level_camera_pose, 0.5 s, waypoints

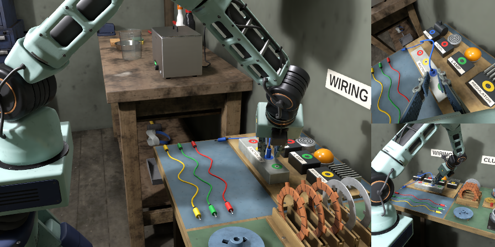R 211 438 848, 7 79 61, 99 1 -12, 24. Base. Camera 516, 0 39 92, 100 1 0
R553609462507579561599501488024 B500500500

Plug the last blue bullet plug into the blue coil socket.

R548594463516588545594501465024
